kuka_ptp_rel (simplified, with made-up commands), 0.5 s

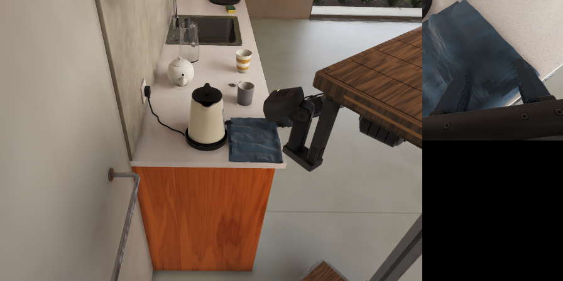R joints 81 86 -124 126 18 -27 -118, 782 -97 932, 69 32 -65, 42 -91 0, 63. Torso joints 408. Camera 66 785 1787, 59 -46 -66, -60 -80 2

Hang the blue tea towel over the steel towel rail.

PTP_REL {A1 0.18, A2 -0.41, A3 -0.02, A4 -0.04, A5 -0.43, A6 -0.11, A7 0.15}
GRIP(62.0)
